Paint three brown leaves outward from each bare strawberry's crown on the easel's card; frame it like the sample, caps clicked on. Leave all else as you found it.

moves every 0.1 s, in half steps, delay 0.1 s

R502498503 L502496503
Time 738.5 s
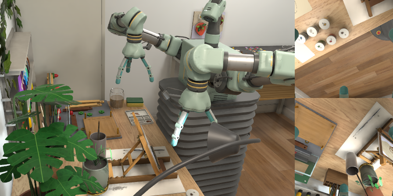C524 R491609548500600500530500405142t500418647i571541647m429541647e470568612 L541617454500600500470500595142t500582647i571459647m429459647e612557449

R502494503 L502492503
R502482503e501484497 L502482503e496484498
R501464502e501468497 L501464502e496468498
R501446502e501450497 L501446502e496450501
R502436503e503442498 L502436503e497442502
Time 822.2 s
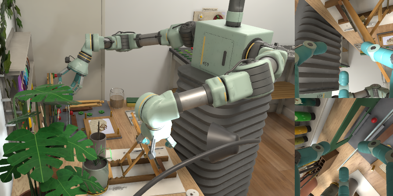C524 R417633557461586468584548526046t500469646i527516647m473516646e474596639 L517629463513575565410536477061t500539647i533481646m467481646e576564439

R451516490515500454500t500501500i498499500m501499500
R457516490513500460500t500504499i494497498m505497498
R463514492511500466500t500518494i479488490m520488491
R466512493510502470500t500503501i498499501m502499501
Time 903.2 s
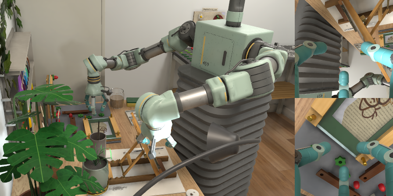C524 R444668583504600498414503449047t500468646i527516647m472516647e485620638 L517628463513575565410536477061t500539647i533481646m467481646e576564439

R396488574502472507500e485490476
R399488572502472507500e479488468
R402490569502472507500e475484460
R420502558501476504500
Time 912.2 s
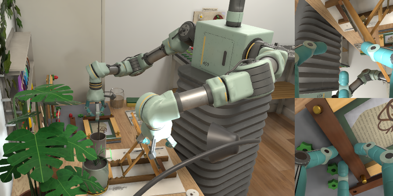C524 R446678582502600495432497426025t500482645i523513647m485507644e491628639 L517628463513574565410536477061t500539647i533481646m467481646e576564439

Ri492493497m502503500
Rt500503499i491492496m503502500
Rt500502499i492494497m503501499
Rt500501500i497498499m501500500
Rt500499500i501500500m499501500
Rt500497500i502501500m498501500
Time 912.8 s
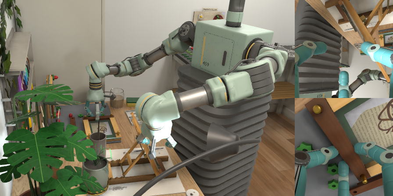C524 R446678582502600495432497426026t500482645i524513647m485508644e491628639 L517629463513574565410536477061t500539647i533481646m467481646e576564439

Rt500496500i502501500m496502500
Rt500495500i503502500m496503500
Rt500491501i505503499m492505501
Rt500492501i503502499m493505502
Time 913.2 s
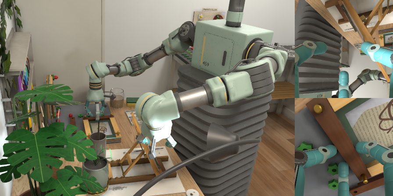C524 R446678583502600495432497426033t500478645i527515647m481510644e491628639 L517628463513575565410536477061t500539647i533481646m467481646e576564439

Rt500494501i500500499m494504502
Ri498499500m496503501
Rt500498500
hold
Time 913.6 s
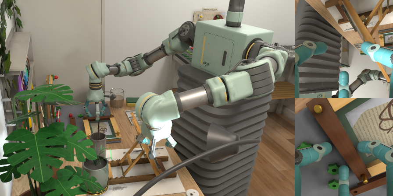C524 R446678583502600495432497426046t500470646i529516646m474515646e491628639 L517628463513574565410536477061t500539647i533481646m467481646e576564439

R504494499
R504480501
R500464500500498500500
R480452489499488502500
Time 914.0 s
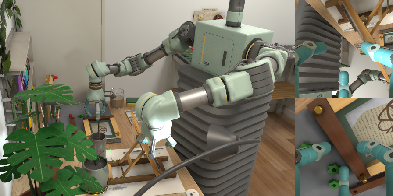C524 R447676583502600495432497426047t500468646i527515647m473516646e491628639 L517628463513574565410536477061t500539647i533481646m467481646e576564439

R459452472501474503500
R431460453503458503500e455486410
R415470439505446504500e453488378
R408476433507442504500e456486362
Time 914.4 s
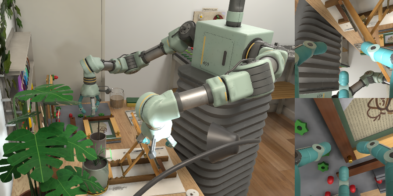C524 R438669578501600496446497416047t500468646i527515647m473516646e486624634 L517628463513575565410536477061t500539647i533481646m467481646e576564439

R413484436507444504500
R439504455505460504500
R466524476503476503500
R489528494
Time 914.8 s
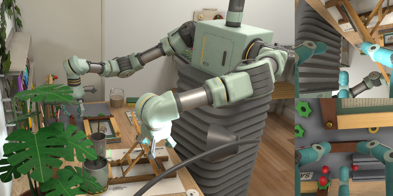C524 R424668567501600499473500404047t500468646i527515647m473516646e479620612 L517629463513574565410536477061t500539647i533481646m467481646e576564439

hold
R504502501499500502500
hold
hold
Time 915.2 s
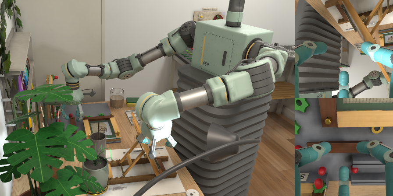C524 R423671567500600500476500403047t500468646i527515647m473516646e479621609 L517628463513575565410536477061t500539647i533481646m467481646e576564439

R502514501
R502530501
R502540501
R503536499
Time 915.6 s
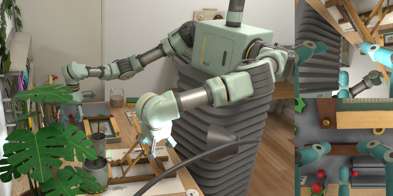C524 R423675567500600500476500403047t500468646i527515647m473516646e480622609 L517628463513574565410536477061t500539647i533481646m467481646e576564439

R504532499
R504528499
R504518501
hold
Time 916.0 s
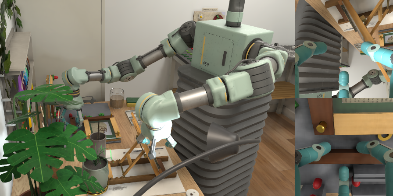C524 R423681567500600500476500403047t500468646i527515647m473516646e481624608 L517628463513574565410536477061t500539647i533481646m467481646e576564439

hold
hold
Rt500504500i496498500m503498500
Rm504498500
R504496501t500504500
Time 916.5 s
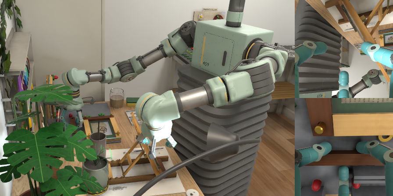C524 R423682566500600499476500403045t500470646i527515647m474515646e481624607 L517628463513574565410536477061t500539647i533481646m467481646e576564439

Rt500504500i495498500m504498500
Rt500504500i495498500m504498500
Rt500504500i495498500m504498500
Rt500504500i495497499m504498500
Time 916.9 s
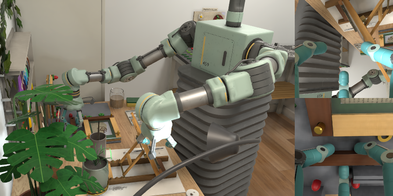C524 R423681566500600500476500403036t500475646i524513647m478513647e481624607 L517629463513574565410536477061t500539647i533481646m467481646e576564439

Rt500499500i494497499m499500500
Ri495497500m499500500
Ri495498500
Ri495498500
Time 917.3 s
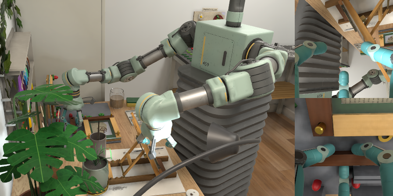C524 R423681567500600500476500403033t500475646i520511647m477513647e481624608 L517628463513574565410536477061t500539647i533481646m467481646e576564439

R501498503i494498499
Ri493497499
Rt500502499i495498498m504498498
Rt500505498i492497496m508495497
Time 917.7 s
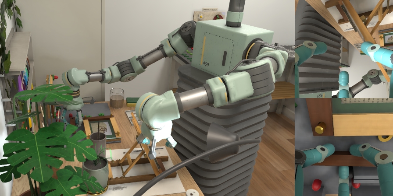C524 R423681567500600500476500403032t500475646i517509647m477513647e481624607 L517628463513574565410536477061t500539647i533481646m467481646e576564439

Rt500507498i491496495m510494496
hold
hold
Rt500502499
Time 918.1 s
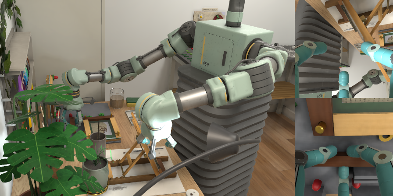C524 R423682567500600500476500403025t500480645i514505645m477512647e481624607 L517629463513574565410536477061t500539647i533481646m467481646e576564439

hold
Ri494500498
hold
R504494501
R504484501
R504470501
R504448499500496500500
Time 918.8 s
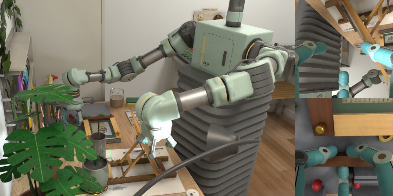C524 R423681567500600500476500403025t500479645i514505645m477512647e481624608 L517628463513574565410536477061t500539647i533481646m467481646e576564439

R510434495500490500500
R526440485500474500500
R542458476500456500500
R555476467500442500500
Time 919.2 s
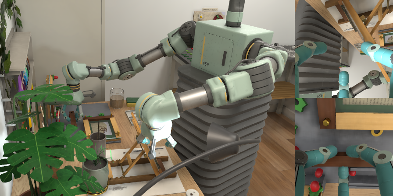C524 R424672566500600500481500402025t500479645i514505645m477512647e480622609 L517628463513574565410536477061t500539647i533481646m467481646e576564439

R560486463500434500500
R563490461499430497500e512518489
R563490461499430497500
R561490461499430497500
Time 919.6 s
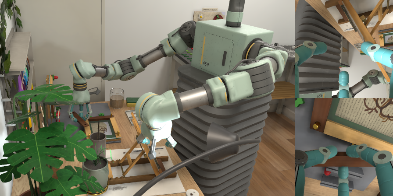C524 R434669560500600500519500402025t500479645i514505645m477512647e481624611 L517628463513574565410536477061t500539647i533481646m467481646e576564439

R561490461500430500500
R561490461500430500500
R563490461500430500500e499498489
R563490461500430500500
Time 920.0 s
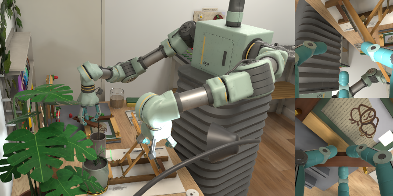C524 R444668553500600500558499419025t500479645i514505645m477512647e483626610 L517628463513574565410536477061t500539647i533481646m467481646e576564439

R560488463500430500500
R560490463500430500500e495494484
R560492463499434497500e495494482
R550506470498446499500
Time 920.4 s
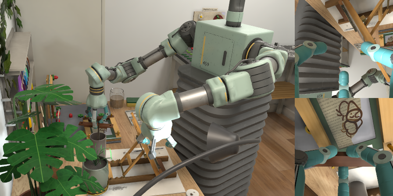C524 R454667546500600500587500450025t500479645i514505645m477512647e482626608 L517628463513574565410536477061t500539647i533481646m467481646e576564439

R536518478498462499500
R520520490500478500500
hold
hold
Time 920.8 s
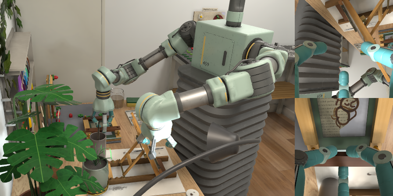C524 R461669541501600500597499476025t500479645i514505645m477512647e484628606 L517628463513574565410536477061t500539647i533481646m467481646e576564439

R501498503
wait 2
R503498505492502499500
R502500507482502498500
R501500509476502496500
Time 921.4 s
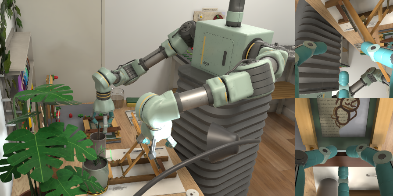C524 R462670541501600499597499477025t500479645i514505645m477512647e484628606 L517628463513574565410536477061t500539647i533481646m467481646e576564439

R501500509476502496500
R502500507482500496500
R503500505490500499500
hold
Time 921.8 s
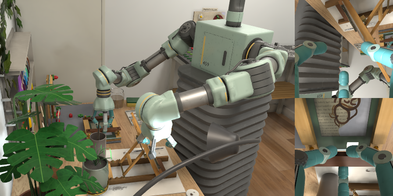C524 R462670542503599485597493476025t500479645i514505645m477512647e488633612 L517628463513574565410536477061t500539647i533481646m467481646e576564439

R502496501
hold
R502496501
R504502501
R504508499498498499500
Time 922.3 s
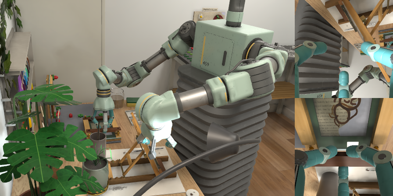C524 R462670542503599484597493476025t500479645i514505645m477512647e488633613 L517629463513574565410536477061t500539647i533481646m467481646e576564439

R504512499
R503510499496498499500e512516489
R502510501e512514489
R502508501
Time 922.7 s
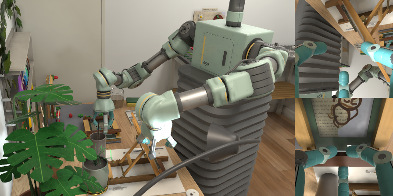C524 R462673542504598482597492477025t500479645i514505645m477512647e490635613 L517629463513574565410536477061t500539647i533481646m467481646e576564439

R504506501
R502500501
hold
hold
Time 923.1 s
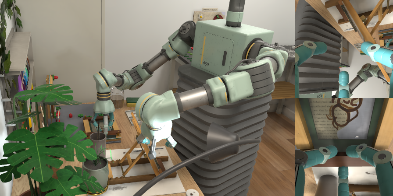C524 R462674542504598482597492478025t500479645i514505645m477512647e491636612 L517628463513574565410536477061t500539647i533481646m467481646e576564439

R502500501
R502506501503500499500
R502510501
R502512501
R503512499
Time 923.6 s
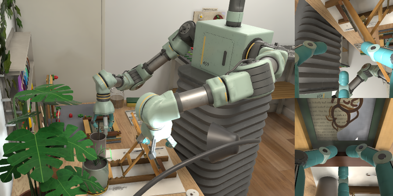C524 R462675542505598483597491477025t500480645i514505645m477512647e491637612 L517628463513574565410536477061t500539647i533481646m467481646e576564439

R503512499
hold
R502502501
hold
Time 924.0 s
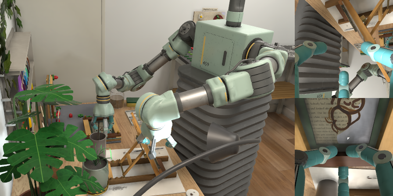C524 R462678542505598483597491477025t500480645i514504645m477512647e492638611 L517628463513574565410536477061t500539647i533481646m467481646e576564439

hold
Rt500501500i497500499m505498498
Rt500500501i499500500m501500500
Rt500498500i501501500m499501500
Rt500497500i503502500m498501500
Rt500495500i504503500m497502500
Rt500491501i510508501m495503500
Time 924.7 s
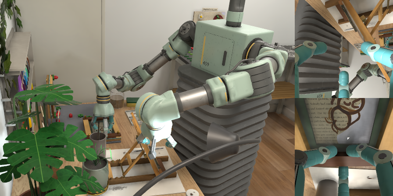C524 R462678542505598483597492477027t500479644i515505645m476513647e493638611 L517628463513574565410536477061t500539647i533481646m467481646e576564439

Rt500488502i513511502m496503500
Rt500487503i513512502m499501500
Rt500489503i511510502
Rt500491502i509508501
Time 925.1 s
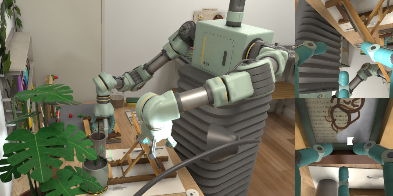C524 R462677541505598483597491477045t500470645i525513645m472516647e492638611 L517628463513574565410536477061t500539647i533481646m467481646e576564439

Rt500496501i504503501
Rt500502500i497498500m505498499
R501494504t500507499i491493498m509495497
R499476508i491493498
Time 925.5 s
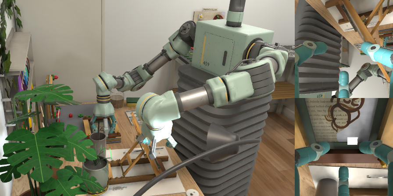C524 R462677541505598483597492477050t500467646i530519646m473515647e492637611 L517628463513574565410536477061t500539647i533481646m467481646e576564439

R498460527500494500500t500506499i492495498
R490452556501484503500t500497501i504502502m493504502e478472541
R484460587505470504500e482472562
R478472613508460507500m493504502e490474577
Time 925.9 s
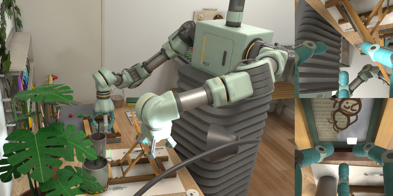C524 R461672545505599484598492481034t500473645i521513644m479512645e490634615 L517629463513574565410536477061t500539647i533481646m467481646e576564439

R476482627510454507500e496472585
R474486632510452507500e505474588
R475486635511450506500e510474585
R476486633511450506500e516476581
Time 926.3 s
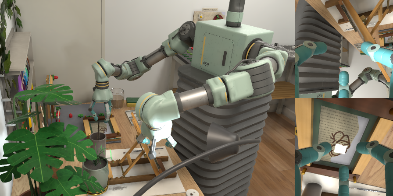C524 R457669566504599490600497506046t500469646i527515647m473515646e489630630 L517628463513574565410536477061t500539647i533481646m467481646e576564439

R477488631511450506500e520478576
R477488629510452507500e525482571
R480502607508460507500
R487522572507474504500
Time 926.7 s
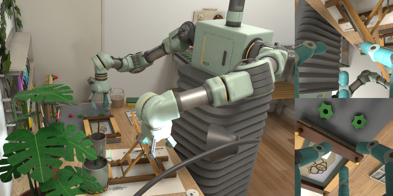C524 R452667589502600497594499535046t500469646i527516647m473516646e493625645 L517628463513574565410536477061t500539647i533481646m467481646e576564439

R495534534504486501500
R500524513
hold
hold
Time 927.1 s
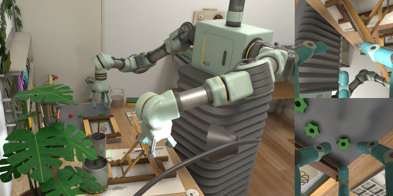C524 R450671599501600500588499547046t500469646i527516647m473516646e497628649 L517628463513575565410536477061t500539647i533481646m467481646e576564439

hold
hold
R503514499t500504500i496498500m504498500
R504530499
R505542497t500505500i496498500m504498500e521540473
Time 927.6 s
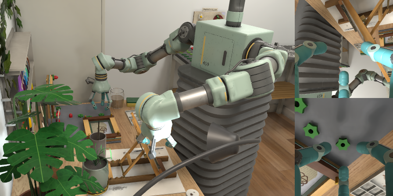C524 R450672599501600500588499547045t500470646i526515647m473515647e498628649 L517628463513575565410536477061t500539647i533481646m467481646e576564439

R504536499t500501500e519538473
R503532499t500505499i494496498m506496498e517532474
R502526501t500501500i498499500m502499500
R502518501t500505499i495497498m505497498
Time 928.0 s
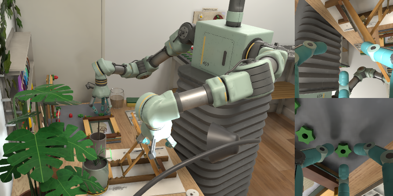C524 R451679599501600500588499547035t500474646i522513646m478513646e501635645 L517629463513575565410536477061t500539647i533481646m467481646e576564439

Rt500499501i502501501m499501501
R504500499i502501501
hold
hold
